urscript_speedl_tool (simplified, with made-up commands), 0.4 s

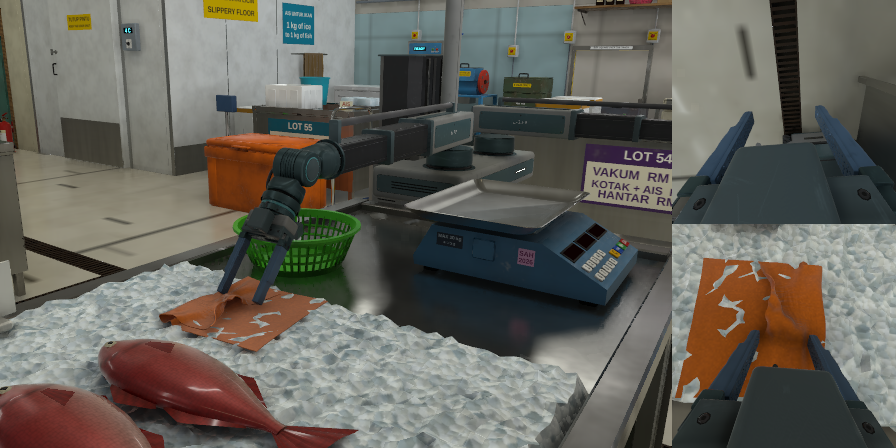R -150 362 911, -35 77 -54, -85 -1 53, 63. L 1127 418 1550, 0 100 0, -58 0 -81, 80. Camera 1168, 0 26 97, 100 -1 0

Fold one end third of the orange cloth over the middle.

right: speedl(in_tool([-0.001, -0.020, -0.001, 0.00, 0.00, 0.00]), a=5)
right: rq_move(1)
left: speedl(in_tool([0.000, 0.000, 0.000, 0.00, 0.00, 0.00]), a=5)
left: rq_move(0)
